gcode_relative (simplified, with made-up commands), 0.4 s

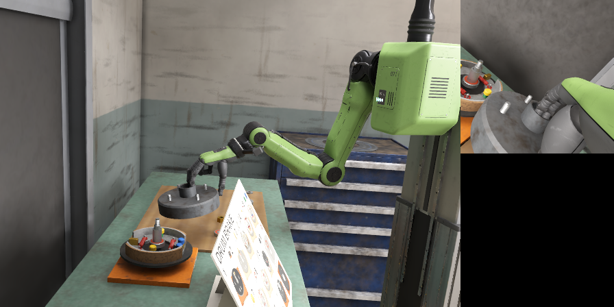R 572 -202 988, 26 -2 -97, 96 -12 26, 72, tips 14 -4 124, 22 83 126, 8 83 126, -10 44 56. Base. Camera 884 1001 1380, -30 -93 -22, -95 29 6

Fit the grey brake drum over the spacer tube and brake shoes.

G91 G1 X0.5 Y3.1 Z3.1 A0.0 B-1.1 C0.6 S57.4
